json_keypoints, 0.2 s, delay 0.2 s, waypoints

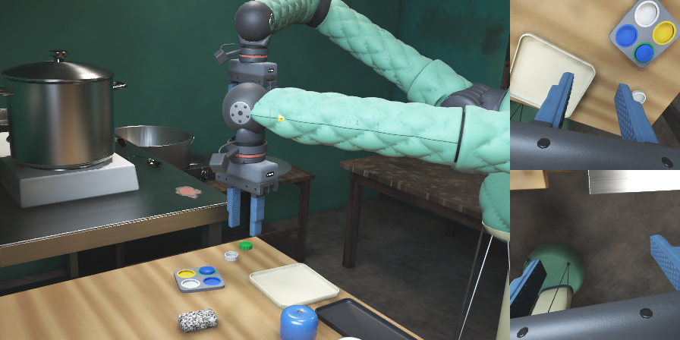R 620 -521 253, 0 0 -100, 0 -100 0, 110. L 872 -275 122, 0 0 -100, 0 -100 0, 44. Camera 1543 401 507, -69 -67 -29, -71 71 4
{"right": {"points": [620.3, -521.6, 372.9, 620.1, -456.5, 252.9, 620.1, -586.5, 252.8]}, "left": {"points": [872.1, -275.6, 242.0, 871.6, -307.2, 121.9, 871.5, -242.8, 122.1]}}

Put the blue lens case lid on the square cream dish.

{"right": {"points": [620.0, -521.5, 373.2, 620.0, -456.5, 253.2, 620.0, -586.5, 253.1]}, "left": {"points": [891.7, -343.3, 197.0, 891.5, -375.4, 77.0, 891.5, -311.0, 77.1]}}
